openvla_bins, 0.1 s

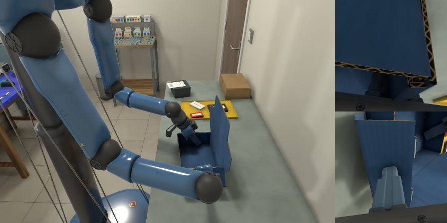R 135 238 791, 12 17 98, -17 -97 19, 0. L 147 145 1078, 55 68 48, -4 -55 83, 14. Base. Camera 745, -3 -83 -55

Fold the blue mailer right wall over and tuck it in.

128 130 129 128 128 128 109 128 128 128 128 128 128 32 128 128 128
